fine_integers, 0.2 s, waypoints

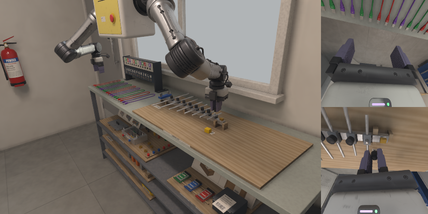R 212 -431 917, 0 -1 -100, 24 -97 1, 16. L 39 569 991, 0 0 -100, 0 -100 0, 94. Base. Camera -567 -1048 1337, 54 75 -38, 79 -61 -6
21155,-43052,91696,31127,3790,-42,1650,3919,56911,99082,-31409,7,-10,9400,0,0,0

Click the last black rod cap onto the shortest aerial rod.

22553,-41254,91896,31157,3767,-36,0,3909,56926,99098,-31409,7,-12,9400,-2,10,0
